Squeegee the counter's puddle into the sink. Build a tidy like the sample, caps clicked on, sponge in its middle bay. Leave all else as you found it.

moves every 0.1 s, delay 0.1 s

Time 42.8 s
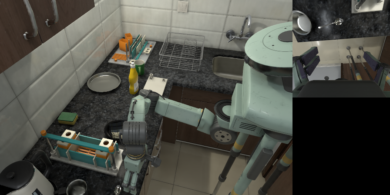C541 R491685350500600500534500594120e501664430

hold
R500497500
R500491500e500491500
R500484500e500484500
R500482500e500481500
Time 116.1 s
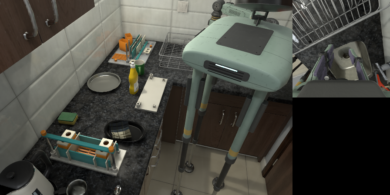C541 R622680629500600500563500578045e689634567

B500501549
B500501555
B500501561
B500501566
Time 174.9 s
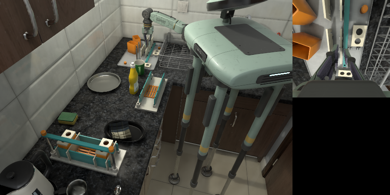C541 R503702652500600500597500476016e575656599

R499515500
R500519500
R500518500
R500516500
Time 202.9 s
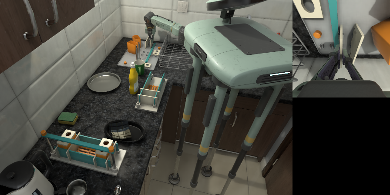C541 R511706686509593536403500524004e567658598

R500447495500502500500
R500443484500505500500
R501447471500510500500
R503460456500515499500e522473498
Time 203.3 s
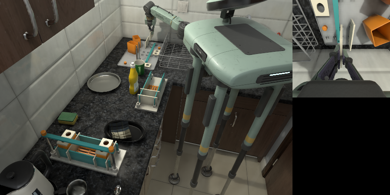C541 R511687682510593536404499529004e565650596

R503473444499519500500e526476499
R504487438499522500500e524483500
R504495435499523500500e520489500
R504499434499523499500e515494500
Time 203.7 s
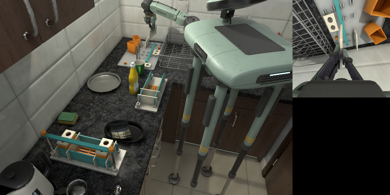C541 R513676660519592533415499553004e576641596

R503499433498523500500e511494499
R503499434499524501500e509493498
R503499433501524502500e510483494
R503499433504524504500e513481493
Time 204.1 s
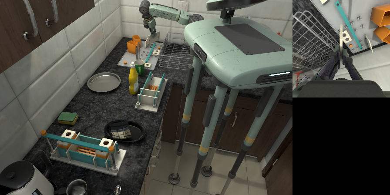C541 R514676630528592526439497580004e583636594

R503499434505523507500e515484494
R503499434507523511500e518488495
R502499435507523513500e517488494
R502499433504523513500e511493496
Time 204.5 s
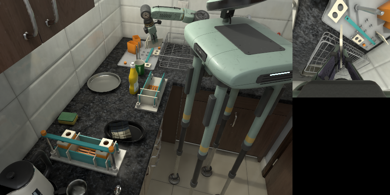C541 R515675607525593527464483592004e588631592

R502499433499523509500e502498499
R503500434492523503500e491498499
R503501434486522497500e483496498
R503505433484523491500e476496497
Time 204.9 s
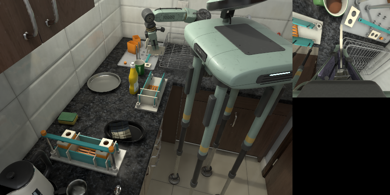C541 R516674576524596513500486599003e588627591

R503511436484522487500e473499498
R502523448489518490500e480507502
R501533461494514496500e488516507
R501534478498508500500
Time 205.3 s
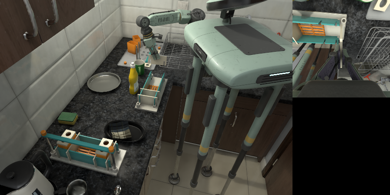C541 R517681556537593493522499598003e580627590

R500526491
R500515498
hold
hold
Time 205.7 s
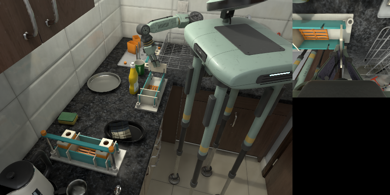C541 R517690553536593490527500596003e579633593

hold
R500501500
R500504500
R500506500
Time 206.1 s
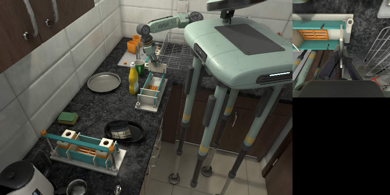C541 R517690553536593490527500596003e579633593

R500506500
R500506500
R500506500
R500506500
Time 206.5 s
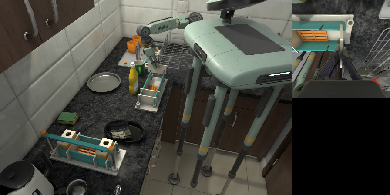C541 R517693553536593490527500596003e579635593

R500506500500501500500
R500506500
R500506500
R500506500
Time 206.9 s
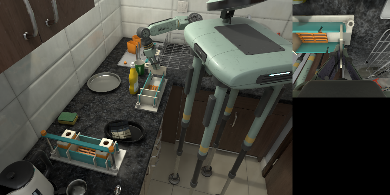C541 R517695553536593490528500596003e578636594

R500506500
R500506500
R500506500
R500506500
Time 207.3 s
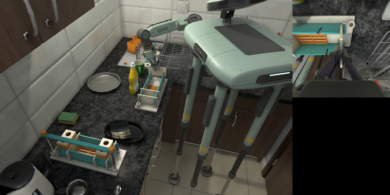C541 R517698553536593490528500596003e578637594

R500505500
R500506500
R500506500
R500506500e498500500
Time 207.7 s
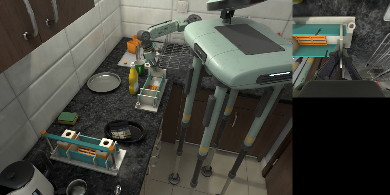C541 R517700553536593490528500596003e578638595

R500506500e499499500
R500506500
R500506500
R500506500
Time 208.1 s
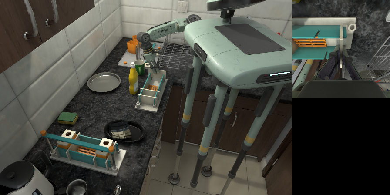C541 R517703553536593490527500596003e578639595

R500506500
R500506500
R500505500
R500505500
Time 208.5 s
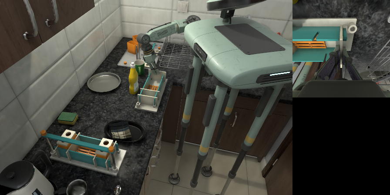C541 R517705553536593490527500596003e577640596

R500506500
R500506500
R500506500
R500506500
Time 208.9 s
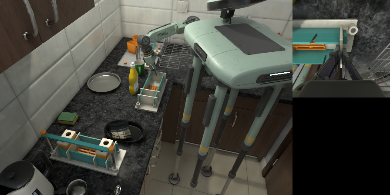C541 R517708553536593490527500596003e577641596

R500506500
hold
hold
R500501500500500500510
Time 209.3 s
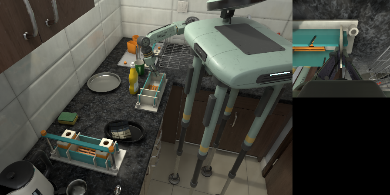C541 R517709553536593490527500596003e577642596

hold
hold
hold
hold
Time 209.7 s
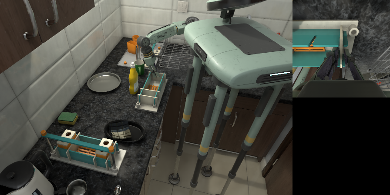C541 R517710553536593490527500596016e577642596

hold
R500498500
R500488500
R499475501500499500500e503486495
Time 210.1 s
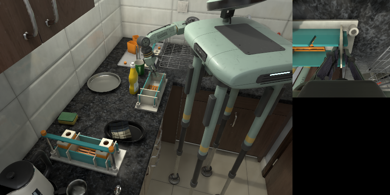C541 R517708553536593490527500596016e577642596

R499460507500497500500e505480493
R498453515500495499500e505480493
R497457532500490499500e505488496
R495470548501484499500e502497499
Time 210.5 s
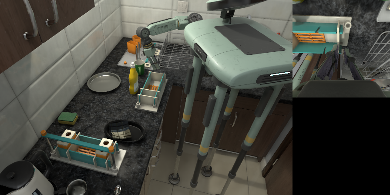C541 R516691559537593493520500598016e579635594

R494486559501480498500e500505502
R493499564501478498500e497510504
R493507565499478496500e495509503
R493508566498477495500e493502500
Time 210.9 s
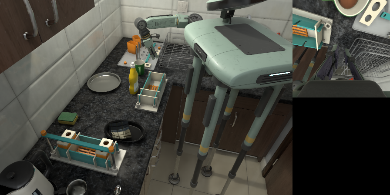C541 R514688581539592502495500600016e579637594

R493508564501478498500e496500499
R492507564504478502500e502502501
R493508565505478502500e502505502
R493508567503477500500e499505502
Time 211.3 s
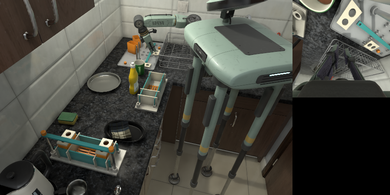C541 R511690607538591514465500594016e578638595

R492508565502477499500
R492508566502477499500
R492509566503477499500e494509502
R492508566502477499500e493508501
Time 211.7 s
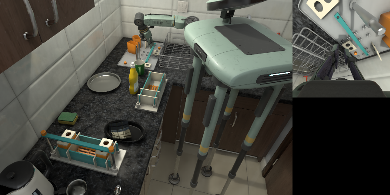C541 R508693633533590527439499579016e576641596

R492507566502477499500e491509501
R492508566502477499500e488513502
R492509565503477499500e487513501
R491508565503477499500
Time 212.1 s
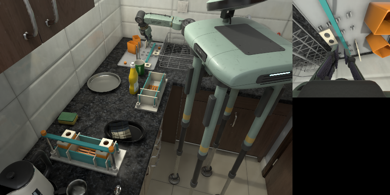C541 R504697662523590538415500553016e570647596

R492507561502479499500
R493507556502481499500
R494506543502485500500
R496504530502489500500
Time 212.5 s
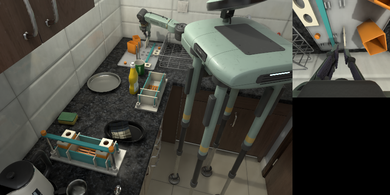C541 R502699683515589543405500532016e560653595

R498502518502493500500
hold
R499500502
hold
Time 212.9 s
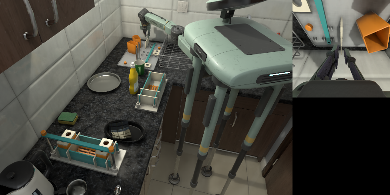C541 R501700689511589545403500524016e553656593

hold
R499509500
R500518500
R500523500
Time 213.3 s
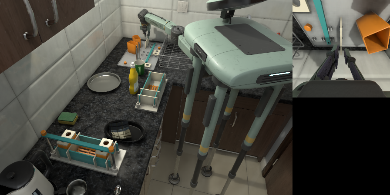C541 R501703688511588545403500524016e554657594

R501521501
R500519500
R500516500
R499510500
